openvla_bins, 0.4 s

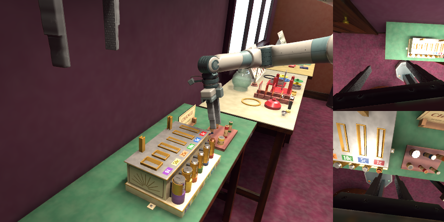R 214 55 1083, 17 94 31, 51 -35 78, 46. L -127 -102 411, -4 90 43, 33 -39 86, 128. Base. Camera 673, 4 -90 -43

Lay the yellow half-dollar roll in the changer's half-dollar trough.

153 149 195 122 132 119 90 129 127 129 128 128 128 255 128 128 128
